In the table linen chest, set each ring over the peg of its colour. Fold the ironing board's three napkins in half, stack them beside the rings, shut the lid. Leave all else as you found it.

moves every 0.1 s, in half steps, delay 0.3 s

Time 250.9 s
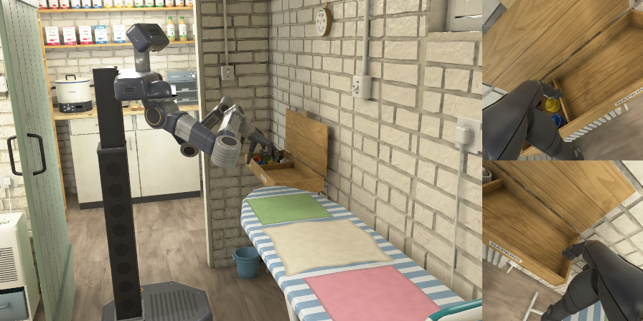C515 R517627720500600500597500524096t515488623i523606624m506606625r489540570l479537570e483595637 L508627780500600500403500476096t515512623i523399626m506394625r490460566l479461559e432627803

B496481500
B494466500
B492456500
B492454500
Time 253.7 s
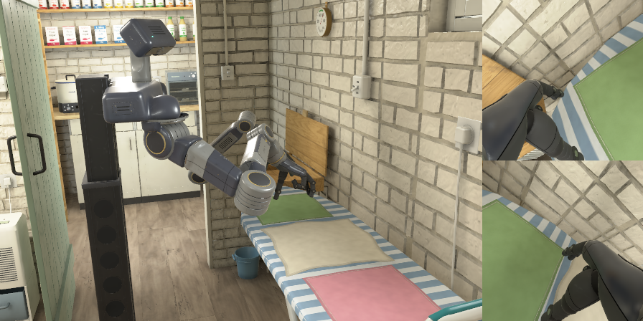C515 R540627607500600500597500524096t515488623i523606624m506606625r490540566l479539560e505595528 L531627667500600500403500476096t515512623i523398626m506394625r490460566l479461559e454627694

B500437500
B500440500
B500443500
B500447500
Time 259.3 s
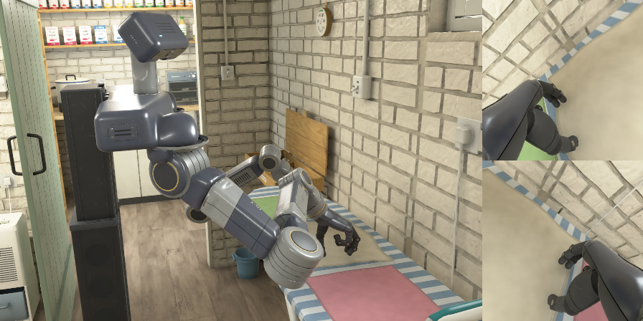C515 R560642535501600500598499519050t515517624i523582626m506582625r490540565l479539559e522602452 L548642593501600500402501481060t515490625i524414626m506415625r490460566l478461559e461634611

Lt500496500i500503500m500504500l500500499
Rt500499500 L497500501t500503500i500501500m501500500r500500501l500500501
R498500499 L497502501t500503500i500501500m500499500
R498504499 L498504499m500498500
R498506499 L500506500
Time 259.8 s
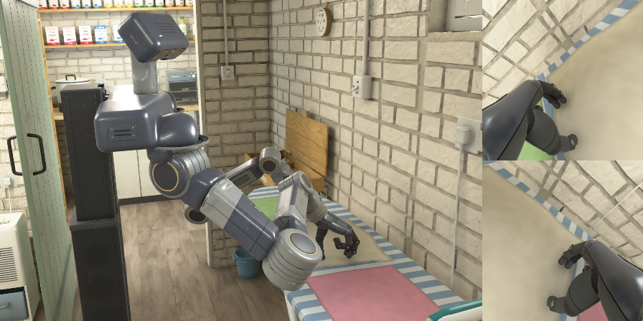C515 R560643535501600500598499519057t515511624i523583626m507583625r490540566l479539560e521603452 L548643593501600500402501481056t515487624i524415625m506417625r490460565l479461559e460635610

R498506499 L500508500
R497506501 L497508501
R497508501 L497508501
R499510502 L497510501500500500500
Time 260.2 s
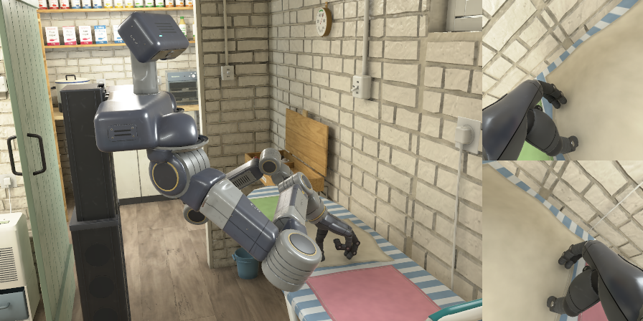C515 R560644535501600500598499519058t515511624i523583626m507583625r490540566l479539560e521603452 L549644593501600500402501481058t515490624i524417625m506417625r490460566l478461560e459635609

hold
R497508501 L497508501
R497506501
Rt500499501
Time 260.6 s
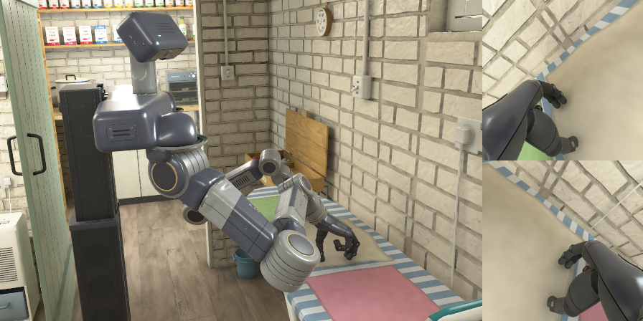C515 R560644535501600500598499519058t515511624i523583626m507583625r490540566l479539560e521604452 L549644593502600500402502481058t515490624i524416625m506417625r490460566l478461560e459635609

Rm499500501
Lt501500501
hold
hold
Rm500501500
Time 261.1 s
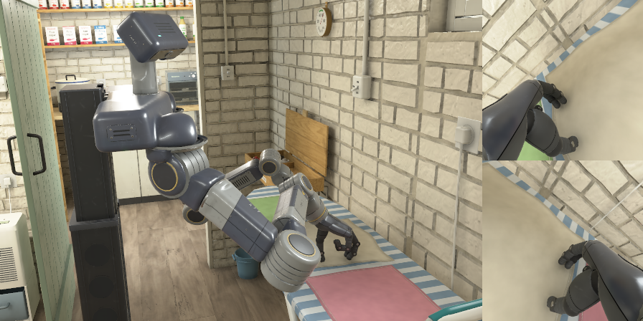C515 R560644535501600500598499519058t515511624i523583626m507583625r490540566l479539560e521604452 L549644593501600500402501481058t515490624i524416625m506417625r490460566l478461560e459635609

Rt501502500i500496500m500495500 Lt500496500i500504500m500504500
R498506499t501503500 L498508499i500505500m500505500
Ri500495500m500494500 Li500505500m500505500
Rt500504500i500495500m500494500 Lt500496500i500505500m500505500
Ri500495500m500494500 L500506500i500505500m500505500
Ri500494500m500494500 Li500505500m500505500
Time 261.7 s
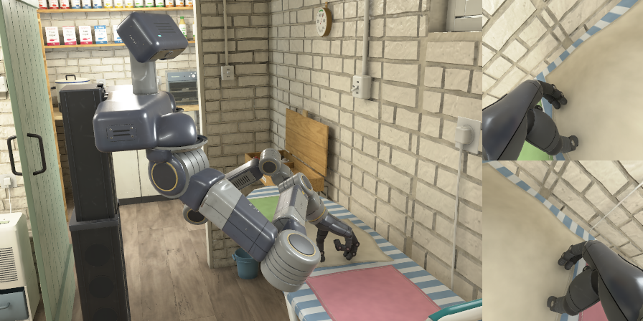C515 R560644535501600500598499519055t515511625i523581626m506581626r490540566l479539560e521604452 L548644593501600500402501481055t515489625i524420625m506419625r490460566l478461560e460635609

Ri500494500m500494500 Lt501500500i500505500m500505500
Rt500505500i500494500m500494500 Li500504500m500505500
R497504501t500500499i500494500m500494500 L497506501i500504500m500505500
Ri500494500m500494500 Lt500499500i500504500m500505500
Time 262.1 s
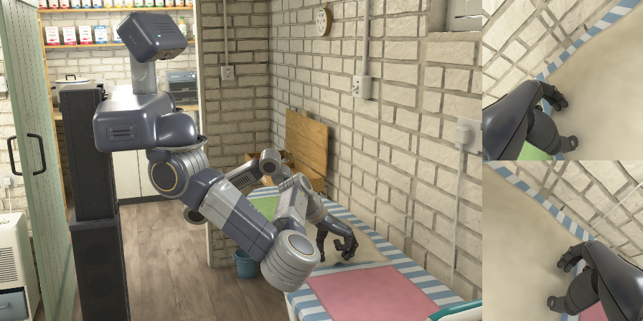C515 R560644535501600500598499519049t515511625i523574626m506575626r490540566l479539560e521604452 L548644593501600500402501481050t515489625i524426625m506424625r490460566l478461560e460635609

Ri500494500m500494500 Li500504500m500505500
R496506500i500494499m500494499 Li500504500m500505500
R496506500i500494499m500494499 Li500504500m500505500
Ri500495500m500499500 Li500504500m500505500
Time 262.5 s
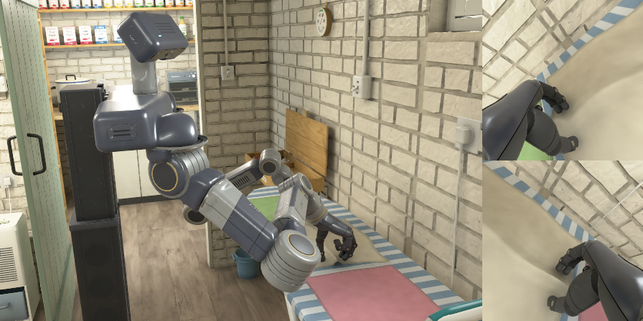C515 R560644535502600500598498519042t515511624i523567626m506569626r490540566l479539560e521604452 L549644593501600500402501481045t515490624i524431625m506429625r490460566l478461560e459635609

Rt500500501m500501500 Li500504500m500506500
R497506501i500496500 Li500505500m500506500
Ri500494500 L497508501i500505500m500506500
R497506501500500500500 Li500505500m500506500
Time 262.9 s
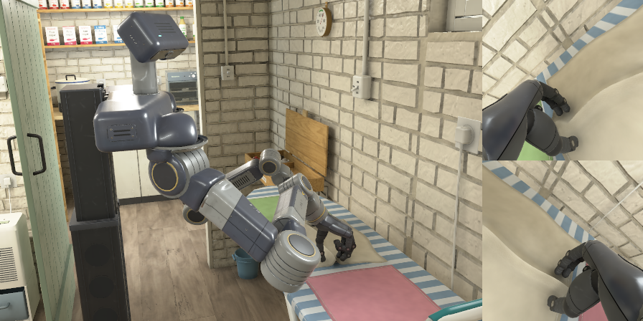C515 R560644535502600500598498519035t515512624i524560625m506564625r490540566l479539560e521604452 L549644593501600501402501481040t515490624i524436625m506434626r490460566l478461560e459635609

Ri500494500 Li500505500m500506500
Ri500493499 L497506501i500505500m500506500
Ri500493499 Li500505500m500506500
Rt500511499i499496498m500497499 Li500505500m500506500
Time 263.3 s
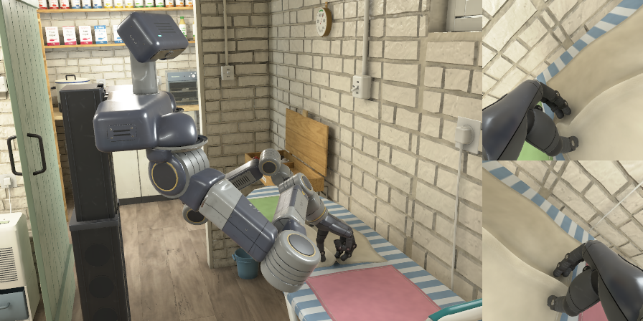C515 R560644535502600500598498519034t515512625i524555626m506566625r490540566l479539560e521604452 L549644593502600501402502481034t515490624i524442625m506440626r490460566l478461560e459635609

Rt501522497i497493497m500492497r500501498l500501498 Li500505500m500506500
Rt503532493i496490495m499487495r500500497l501500497 Li500505499m500506500
Rt503533491i497491495m499487495r500500497l501501497 Lt500492500i500501500m500501500
Rt502523493i498493496m500490497r500500497l501501497 Lt500481498i498505498m499504497r500499498l501499499
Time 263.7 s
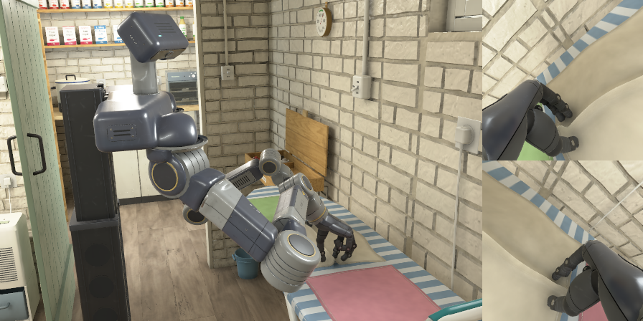C515 R560644535501600500598499519029t515512625i524548625m506565625r490540566l479539560e521604452 L549644594502600501402502481028t515490625i524448626m506447626r490460566l478461560e459635609

Rt502523493m500494499r500500497 Lt501469495i497510496m499509495r500500497l501500497
R497506501t502524492i497493496m500496500r500500497l500500498 L498506499t503464491i496514493m498513492l501500497
R497508501t502524492m500495500r500500497l500500498 Lt503473492m498511495r500500497l501500497
Rm500495499l500500498 Lt502478493i497510495r500500497l501500497
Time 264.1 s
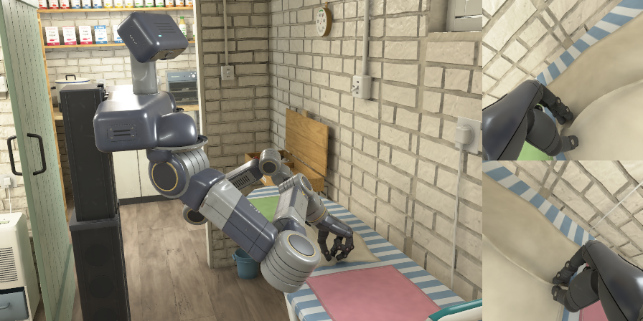C515 R560645535502600500598498519002t515529623i522541622m505550620r490540562l479540556e521604452 L548644593501600501402501481021t515487625i523452625m506451625r490460566l479461560e459635609

R498506499t502524491m500495498r500501497l500501498 Lr500500497
Rt502524491m499494498l500501498 L497506501t502477492r500500497l500500498
Li497512494r500500497l500500498
Rr499501499l500501499 L497508501t502476492l500499498
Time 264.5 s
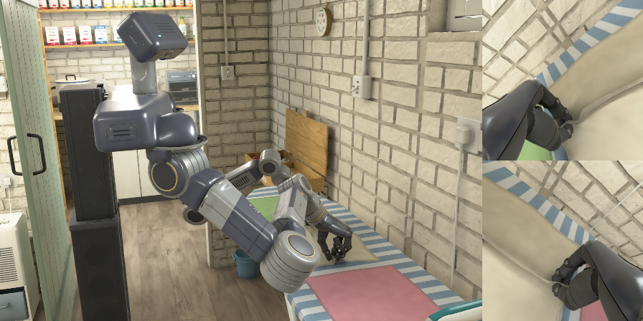C515 R559645535502600501598498519000t516532623i523544623m506547621r490540559l479540553e521604452 L549644593502600501402502481000t515470623i521455624m506458622r490460562l479461556e459635609

Lr500499498l500499498
Rt502525491m500494497r500501499 L497506501i496511495
Rr500502499 Lt502476491l500499499
Lr499499499
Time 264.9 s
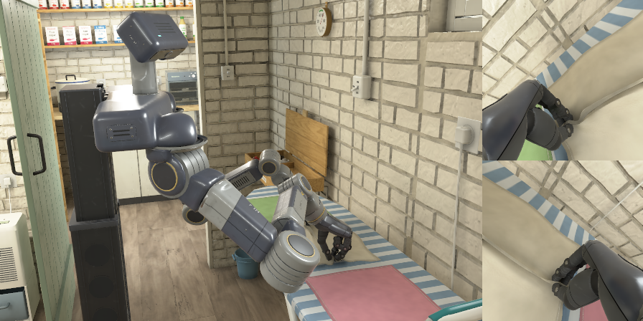C515 R559645535502600501598498519000t516532623i523544624m505547621r490541557l478542551e521604452 L549644593502600501402502481000t516470623i523456624m506458623r491460558l479461553e459635609

Ll500499499
Lr499499499
L497508501i497512494r500498499
hold
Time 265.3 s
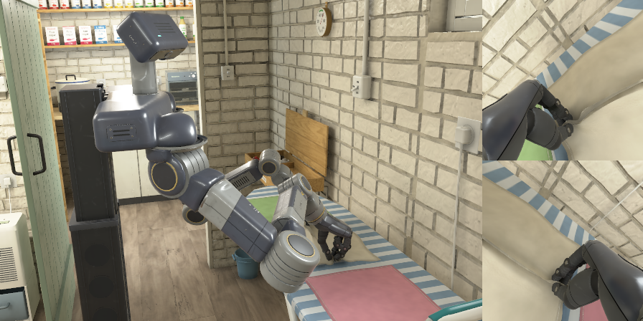C515 R559644535502600501598498519000t516533623i524545624m506547622r490543556l478542551e521604452 L549644593502600501402502481000t516470623i522455624m506458623r490459557l479459552e459635609

R500506500
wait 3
L497506501
Li496511494
hold
hold
Li495510495
hold
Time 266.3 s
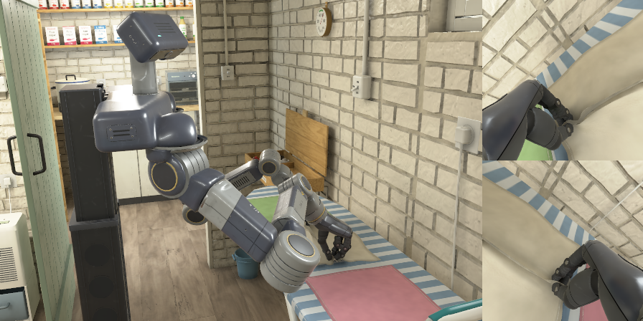C515 R559644535502600501598498519000t516533623i524545624m506547622r490543556l478542551e521604452 L549644593502600501402502481000t516469623i523455624m506457623r490457556l478459551e459635609

hold
L497504501
R498496499 L497494501
R498484499 L497484501
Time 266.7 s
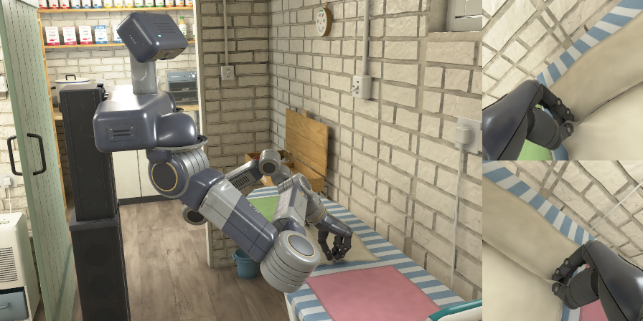C515 R559644535502600500598498519000t516533623i524545624m506547622r490543556l478542551e521604452 L549644593502600501402502481000t516469623i524456623m506457623r490457556l478459551e459635609

R498474499t502525490m499493496 L498476499
R497470501 L497470501
R497470501 L497470501
R497472501 L497472501
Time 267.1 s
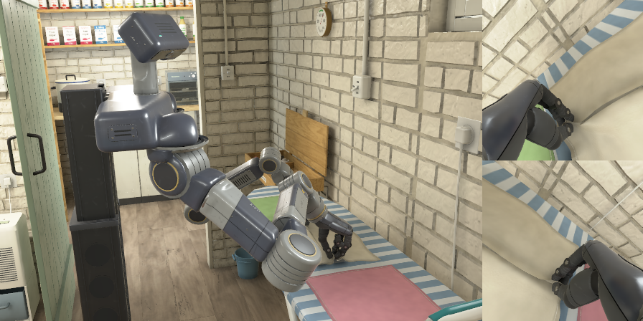C515 R560642535501600500598499519000t516533623i524545624m507547622r490543556l478542551e521604452 L549642593501600500402501481000t516469623i524456623m506457623r490457556l478459551e460635610

R498472499500498500500 L498472499500498500500
R500472500 L498472499
R500474500e511482502 L497472501
R497474501e512480500 L497474501
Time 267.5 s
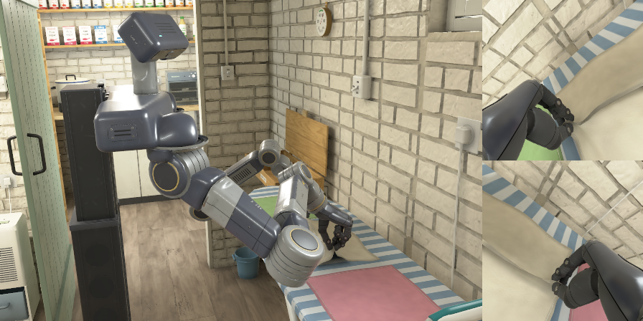C515 R560637535502600500598498519000t517533623i524546624m507547622r490543556l478542551e523601452 L548637593501600500402501481000t516469623i524456623m506457623r490457556l478459551e464633612

R500472500500498500500e511484502 L497474501500498500500
R500472500 L497472501
R500472500 L498472499499498502500
R500472500499498502500 L498472499
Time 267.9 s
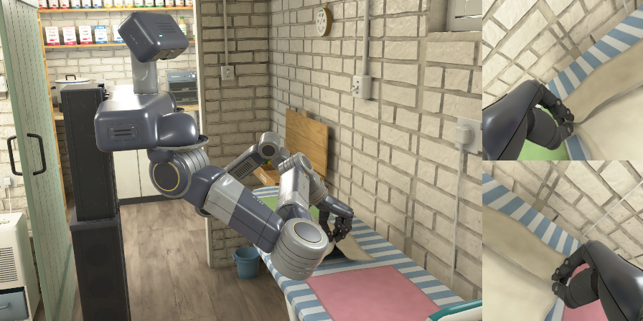C515 R560630535501600500598498520000t517533623i524546624m507547622r490543556l478542551e525598453 L548630593501600501402501480000t516469623i524456623m506457623r490457556l478459551e468630613

R500472500 L497472501
R500472500 L496472500
R500474500 L496474500500498500500
R502472501500498500500 L497474501
